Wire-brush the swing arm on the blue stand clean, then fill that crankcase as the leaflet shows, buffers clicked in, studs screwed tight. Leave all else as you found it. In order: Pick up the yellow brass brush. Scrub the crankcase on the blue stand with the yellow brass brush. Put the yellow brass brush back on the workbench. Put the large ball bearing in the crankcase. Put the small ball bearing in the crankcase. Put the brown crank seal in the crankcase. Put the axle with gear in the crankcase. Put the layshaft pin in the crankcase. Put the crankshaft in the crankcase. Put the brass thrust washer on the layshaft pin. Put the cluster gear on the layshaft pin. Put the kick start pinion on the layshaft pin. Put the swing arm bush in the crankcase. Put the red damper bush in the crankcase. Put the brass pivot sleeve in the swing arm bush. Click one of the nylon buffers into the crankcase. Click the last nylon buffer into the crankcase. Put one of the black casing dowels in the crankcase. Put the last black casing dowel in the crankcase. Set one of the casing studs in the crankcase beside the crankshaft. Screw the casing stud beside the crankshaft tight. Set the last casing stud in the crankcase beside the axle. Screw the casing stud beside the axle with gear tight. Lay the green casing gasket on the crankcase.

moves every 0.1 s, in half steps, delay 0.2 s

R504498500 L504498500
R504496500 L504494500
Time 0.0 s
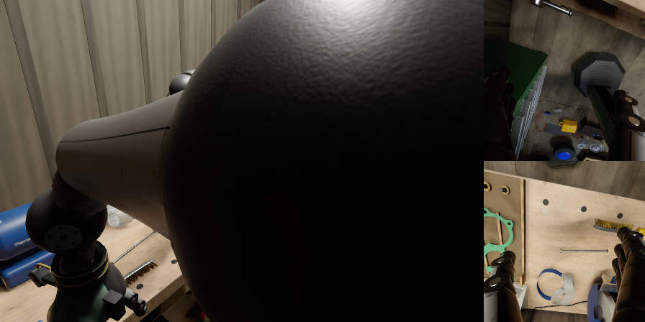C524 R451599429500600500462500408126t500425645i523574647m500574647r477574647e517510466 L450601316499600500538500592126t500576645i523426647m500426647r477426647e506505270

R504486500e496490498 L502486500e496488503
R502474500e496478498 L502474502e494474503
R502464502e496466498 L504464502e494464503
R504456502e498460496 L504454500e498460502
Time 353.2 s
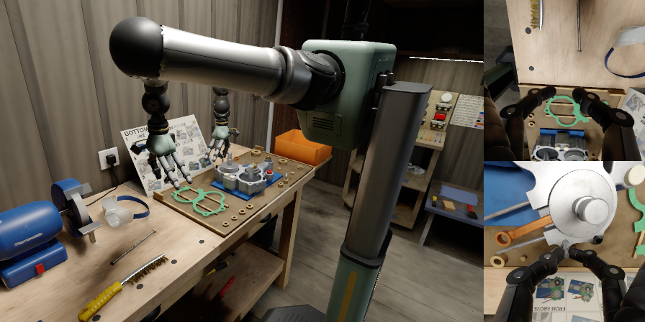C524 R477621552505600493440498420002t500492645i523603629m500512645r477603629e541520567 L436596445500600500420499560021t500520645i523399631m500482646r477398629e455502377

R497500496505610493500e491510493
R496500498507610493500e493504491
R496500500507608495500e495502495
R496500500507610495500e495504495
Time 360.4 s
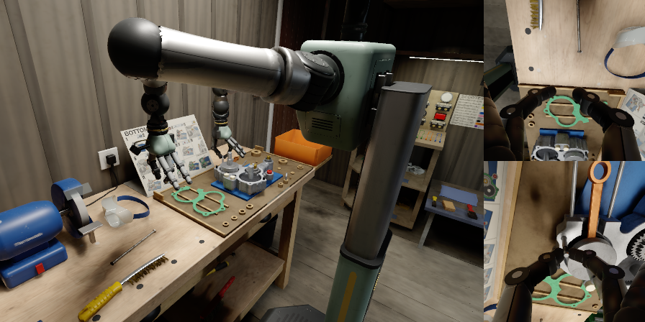C524 R476621551505600493598494482002t500492644i523603629m500512645r477603629e540520567 L436596444500600500420500560021t500520645i523399631m500482646r477398629e455501377

Rt500501500m500498499
R508498503500492500500t500499500m500501500
R506500503498458502500
R506502503495420505500m500501500
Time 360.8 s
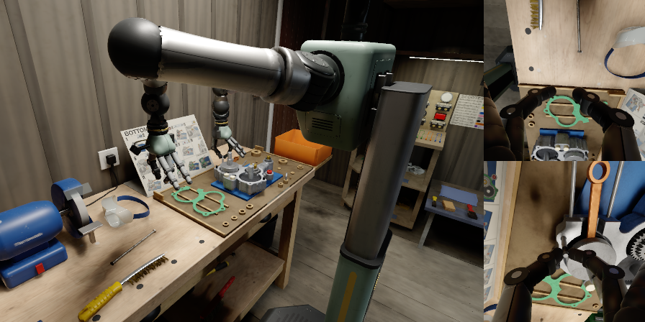C524 R476621551505600493598494482004t500490645i523603629m500512644r477603629e541520567 L436596444500600500420499560021t500520645i523399631m500482646r477398629e455501377

R506502503495402507500t500500499m500502500
R506500501495398507500t500498499m500503500
R504500500495396507500t500497499
R504500500493398507500m500501500
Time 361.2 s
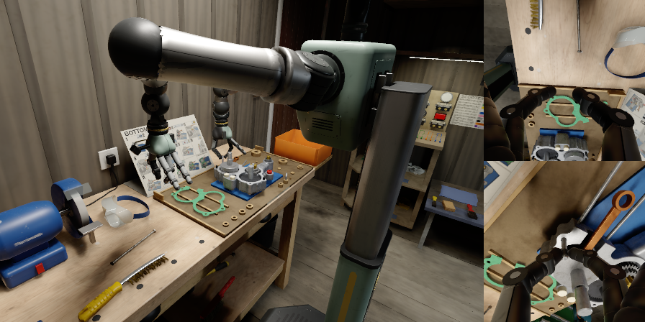C524 R476622551505600493588499548008t500488644i523603629m500514645r477603629e539516566 L436596444500600500420500560021t500520645i523399631m500482646r477398629e455501377

R504498500493398507500m500499500
R502498500495398507500m500498500
R502498500495400507500t500501500
R502498500495406507500
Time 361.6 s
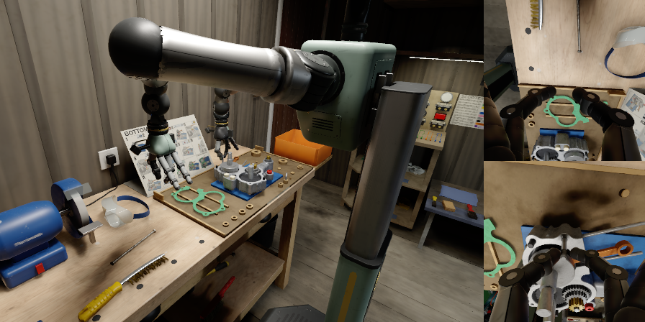C524 R477622551505600493539505592011t500486644i523603629m500515645r477603629e538511565 L436596444500600500420500560021t500520645i523399631m500482646r477398629e455502377

R504498500498442504500t500497501m500501501
R504498500498478502500
hold
R504498500500502500500t500497501m500502501
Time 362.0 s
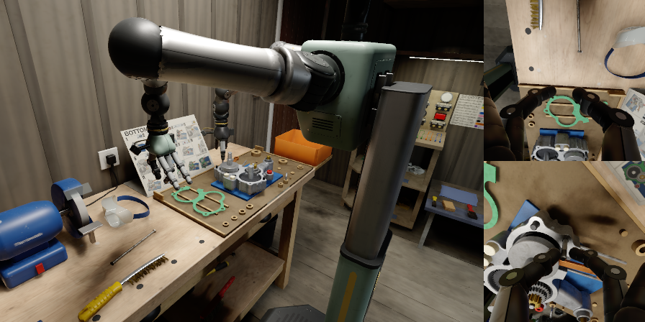C524 R476622551505600493484507598011t500485644i523603629m500514645r477603629e536507562 L436596444500600500420499560021t500520645i523399631m500482646r477398629e455502377

R504498500t500497500m500502501
Rt500501500m500501501
Rt500505500m500496501
Rt500505500
Rt500505500m500495500
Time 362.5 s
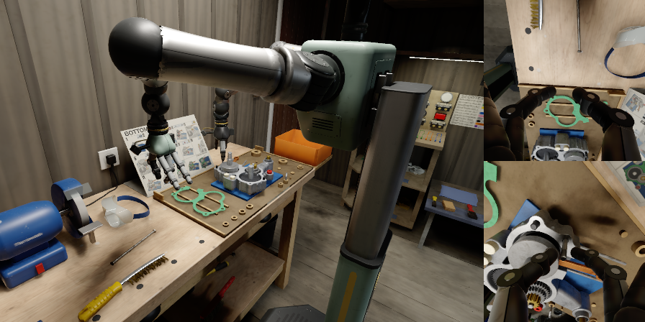C524 R476622551505600493484508598016t500482645i523603629m500516646r477603629e536507562 L436596444500600500420499560021t500520645i523399631m500482646r477398629e455502377

Rt500505500m500494500
Rt500502500m500494500
Rt500499500m500494500
Rt500506497i500498502m500491495r500499501
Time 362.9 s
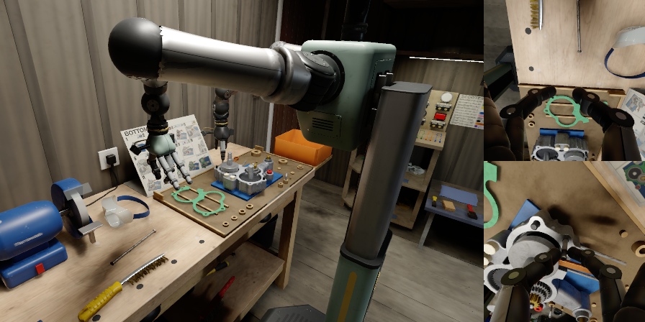C524 R476622551505600493485508598006t500487645i523603629m500511647r477603629e536507562 L436596444500600500420499560021t500520645i523399631m500482646r477398629e455502377

Rt500513494i500494505m500482490r500496503
Rt500518491m500476485r500494505
Ri500494505m500477487r500494505
Rt500517492i500494505r500494505
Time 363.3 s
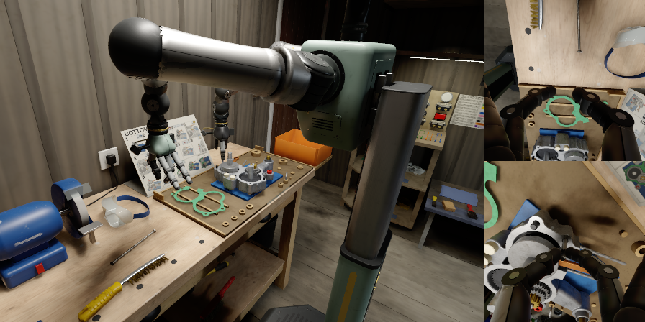C524 R476622551505600493485508599002t500488645i523600632m500508646r477600631e536507562 L436596444500600500420500560021t500520645i523399631m500482646r477398629e455502377

R504498500500506500500i500494505r500494505
R504498500502542498500t500514494i500493505m500480490r500493505
R504498500505582495500t500509496m500488494r500494504
R504498500505602493500t500508497m500489495
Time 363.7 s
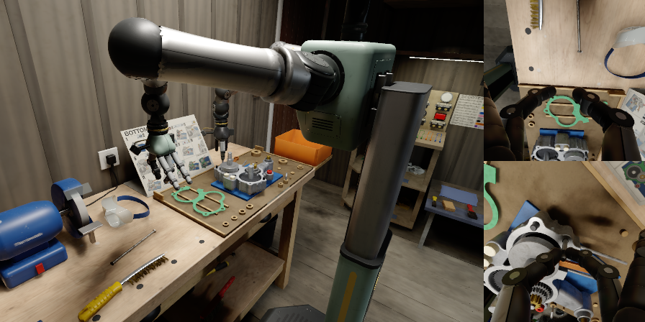C524 R476622551505600493490507599002t500489644i523593637m500508646r477594637e536507562 L436596444500600500420499560021t500520645i523399631m500482646r477398629e455502377

R504498498505604493500t500510496i500496502m500486493r500496502
R504498498505602493500t500512495i500496502m500483492r500496502
R506498499507602493500t500513494i500496502m500480490r500496502
R506498497507604493500t500514493i500495502m500478488r500495502
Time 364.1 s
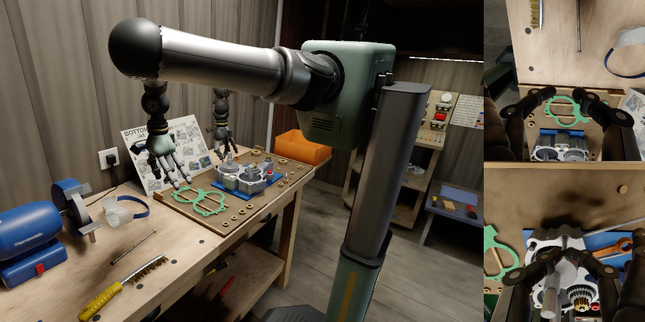C524 R476622551505600493560503580002t500489644i523587641m500509646r477587641e538512565 L436596445500600500420500560021t500520645i523399631m500482646r477398629e455502377

R507498495505602495500t500515493i500495502m500476487r500495502
R507498493505602495500i500495502r500495502
R505498491505596493500i500496502m500478488r500496502
R503498488502560496500
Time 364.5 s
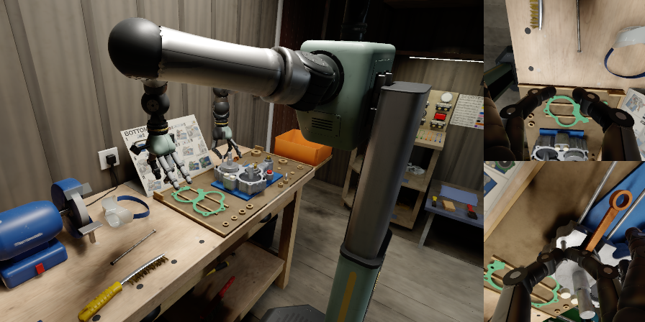C524 R477622552505600493599496514000t500490644i523581643m500507646r477581643e540518567 L436596445500600500420500560021t500520645i523399631m500482646r477398629e455502377

R502496486500520500500
Rt500514493m500479488
hold
R502498498500500500500
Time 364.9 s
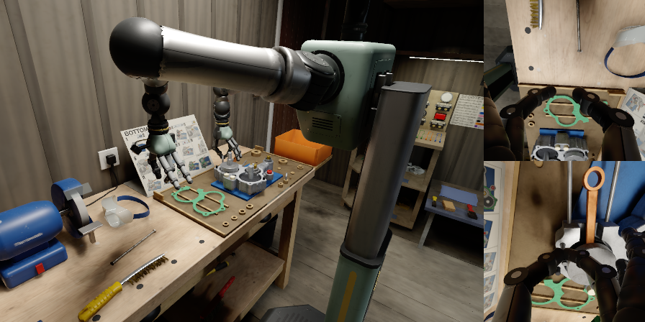C524 R477622553505600494597494477000t500492644i523578645m500504645r477578645e541522568 L436596445500600500420500560021t500520645i523399631m500482646r477398629e455502377

hold
hold
hold
hold
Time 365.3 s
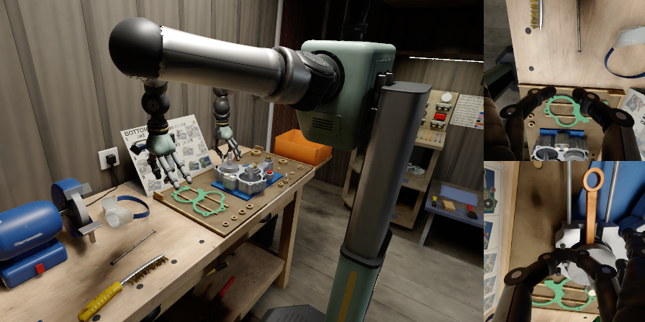C524 R477622553505600494597493476000t500492643i523578645m500504645r477578645e541522568 L436596444500600500420499560021t500520645i523399631m500482646r477398629e455502377

R504498500500500500500
hold
Rt500513493m500480488
R502498498t500512493m500481488
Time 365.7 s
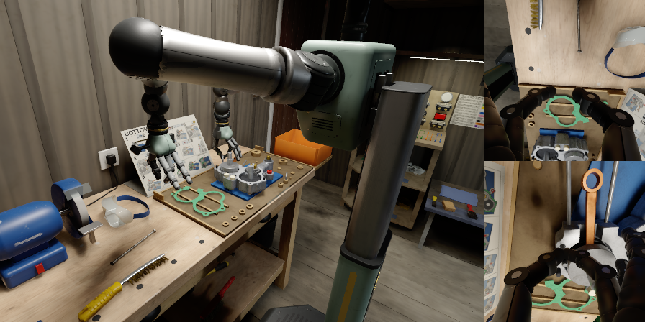C524 R477623553506600494597493475000t500492643i523578645m500504645r477578645e541522568 L436596444500600500420500560021t500520645i523399631m500482646r477398629e455502377

R504498500500500500500
Rt500511493m500482488
Rm500483489
Rt500510493
Rm500484490
Rt500505496i500504498m500490493r500505498
Rt500496500i500514492m500504500r500514492
Rt500487502i500520488m500516503r500520488
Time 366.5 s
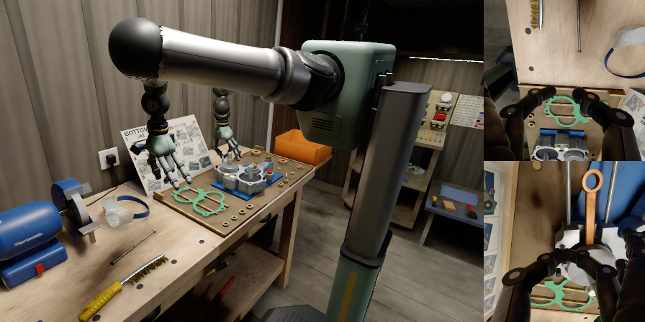C524 R478623553506600494597493475000t500491642i523578645m500504644r477578645e541522568 L436596444500600500420499560021t500520645i523399631m500482646r477398629e455502377

Rt500486502i500517489m500517504r500517488
Rt500490502i500512491m500513503r500513490
Ri500507494m500505502
R501490494498498502500t500499501i500505496r500504496
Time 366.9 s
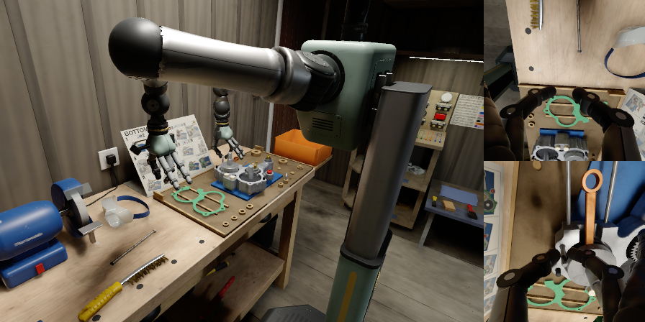C524 R478622553506600494597493475014t500483643i523595635m500515646r477597634e541522568 L436596444500600500420499560021t500520645i523399631m500482646r477398629e455502377

R498478484498496502500t500501501m500499500e497482494
R500466486498496502500t500502501m500498500r500504496e492470497
R503460492r500504496e496468500
R504464500t500502500m500498499r500504496e498472500
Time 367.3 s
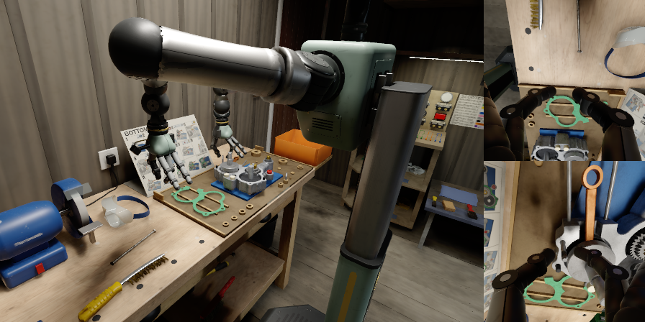C524 R477620551505600493597493477023t500479644i523603629m500519647r477598633e541518568 L436596445500600500420500560021t500520645i523399631m500482646r477398629e455502377

R504474500e497478494
R504486500
Rt500501500m500499500
Rt500502500
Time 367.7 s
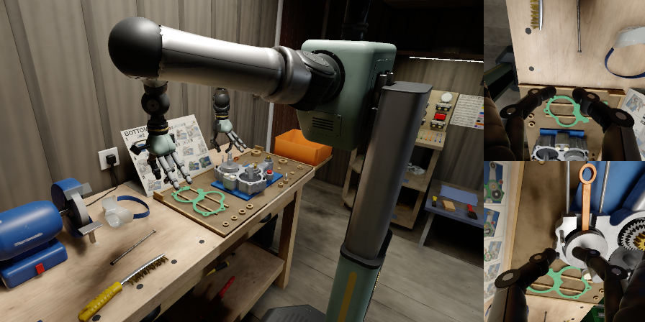C524 R477613551505600493597494478019t500481645i523603629m500517647r477598634e541513569 L436596444500600500420499560021t500520645i523399631m500482646r477398629e455501377

Rr500504496
R504498500t500498500m500502500
R508488499t500496500m500503500
R514476500m500503500
R529478497500492500500r500504497
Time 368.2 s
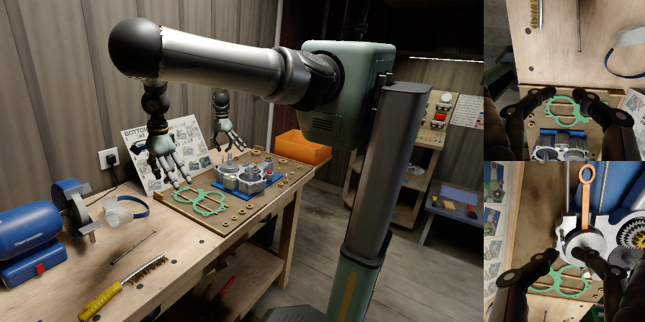C524 R477613551505600493597494478017t500482645i523603629m500517647r477597634e541513569 L436596444500600500420500560021t500520645i523399631m500482646r477398629e455502377

R545492495500480500500
R569508494502468502500
R592516493502460504500r500504496
R604520490500458502500
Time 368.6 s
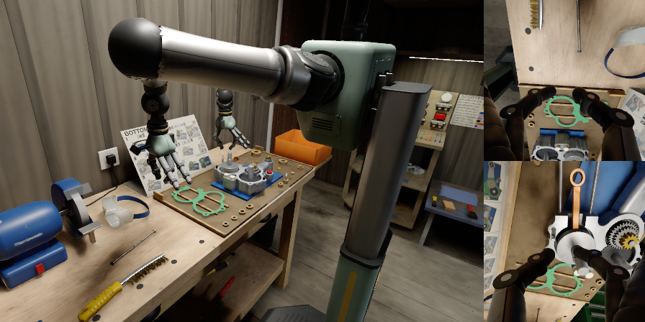C524 R482609550505600493599494485024t500478645i523603629m500520647r477598633e545510572 L436596444500600500420499560021t500520645i523399631m500482646r477398629e455502377

R604520490500458502500r500504497
R602520490500458502500
R602520490500458502500
R602520488500458502500r500501499e555496527
